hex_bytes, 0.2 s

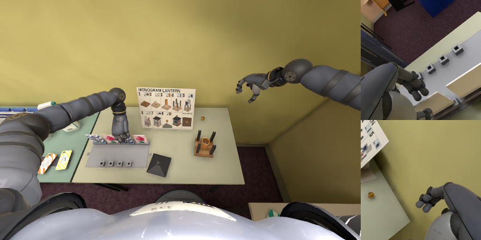R 299 466 444, 0 100 0, -47 0 88, 55, tips 15 12 124, 24 82 126, 7 82 125, -10 40 66, -21 39 59. L -304 652 329, 0 100 0, 2 0 100, 20, tips 15 -29 124, 24 -64 125, 6 -64 125, -10 -40 66, -21 -39 60. Base. Camera 757, 0 84 55, 100 0 0

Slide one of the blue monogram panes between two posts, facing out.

8008008008008008006CF8008008008008008008008008008008008008008008007FD804830800800800DEA8017DF800800822801800822800800800800800800800800800800
